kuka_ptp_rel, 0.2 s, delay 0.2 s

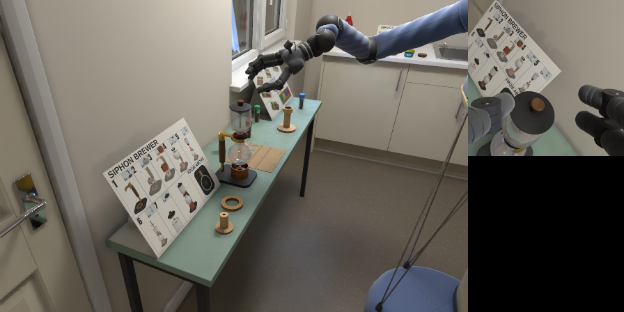R joints 57 27 -61 116 -45 -54 160, 827 135 408, 72 50 -48, 68 -65 35, 66, tips 0 -45 176, 15 43 178, -15 44 178. Torso joints 819. Base. Camera 423 1225 775, 36 -79 -50, -91 -41 0

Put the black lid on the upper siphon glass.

PTP_REL {A1 -0.37, A2 0.86, A3 0.62, A4 1.77, A5 -0.73, A6 -0.29, A7 1.26}
GRIP(66.6)
